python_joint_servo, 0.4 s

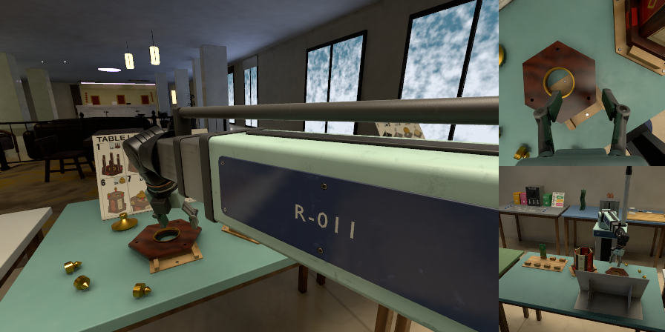R joints -20 89 50 50 -20 -75 55, 654 146 77, 35 -21 -91, -52 -85 0, 68. Torso joints 663. Camera 102 209 365, 87 -42 -26, -43 -90 -2
arm.servo_j([-0.355, 1.556, 0.050, 0.050, -0.340, -1.302, 0.954])
arm.gripper.move(0.068)
torso.move(0.663)

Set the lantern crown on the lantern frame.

arm.servo_j([-0.335, 1.518, 0.052, 0.052, -0.339, -1.260, 0.947])
